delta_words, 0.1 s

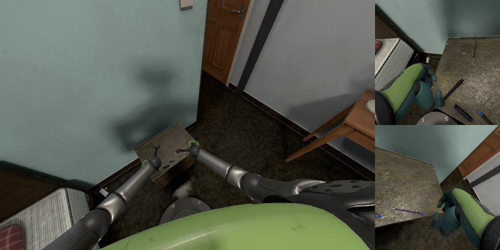R 20 873 403, -6 100 0, -2 0 100, 6, tips 18 32 106, 18 62 108, 7 44 74, -10 40 66, -22 39 60. L -243 884 287, 19 97 13, 98 -17 -14, 14, tips 17 -26 107, 17 -68 108, 6 -43 74, -10 -40 66, -22 -39 60. Camera 949, 0 81 59, 100 0 0

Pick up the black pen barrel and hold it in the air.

R open 1t500500500i500500500m500500500r500500500l500500500 L right 19 down 16 away 10 tipaway 1 ccw 5 tipright 2 open 1t500500500i499500501m500500500r500500500l501499500
